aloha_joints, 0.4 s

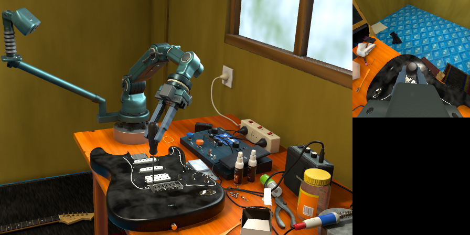R joints -10 45 55 -43 68 82, 458 -97 916, 35 -58 -73, -86 -52 0, 23. Camera 1474 -485 1359, -86 38 -34, 40 92 3
[-0.180, 0.788, 0.959, -0.758, 1.194, 1.424, 0.29]

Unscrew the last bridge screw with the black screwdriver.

[-0.181, 0.794, 0.973, -0.763, 1.188, 1.445, 0.00]
